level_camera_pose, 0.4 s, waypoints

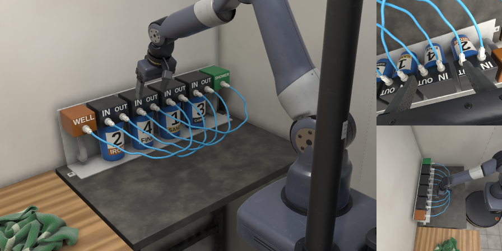R -134 492 1279, -25 91 34, -79 1 -61, 80. Base. Camera 1557, -2 43 90, 100 4 0
R467623570475591534421501439080 B500500500

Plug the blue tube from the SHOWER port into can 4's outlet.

R466622568475591533421500439080
